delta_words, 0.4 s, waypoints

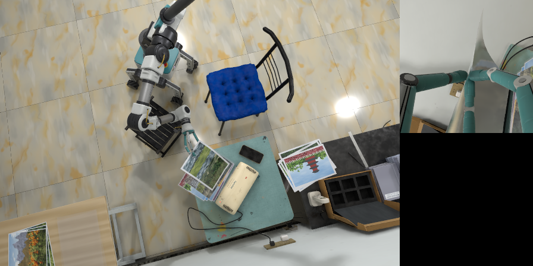R -57 1697 229, 25 -7 -97, 19 98 -2, 3, tips 0 -4 198, 6 8 200, -5 9 199. Base. Camera 1866, -1 98 21, 100 1 0

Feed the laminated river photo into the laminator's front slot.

R down 3 tipaway 0 close 3t500510496i497494498m503493498 B500500500
